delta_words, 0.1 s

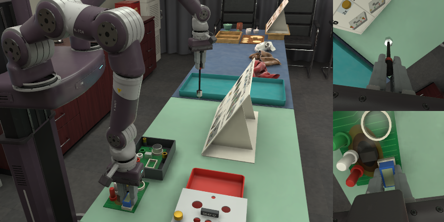R -131 624 676, 0 100 0, 96 0 -28, 23. L 135 413 1269, 0 100 0, -95 0 -31, 13. Base. Camera 1451, -1 45 89, 100 3 0

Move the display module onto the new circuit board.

R up 5 away 1 tipaway 0 close 23 L right 0 tipaway 0 close 13 B500500500
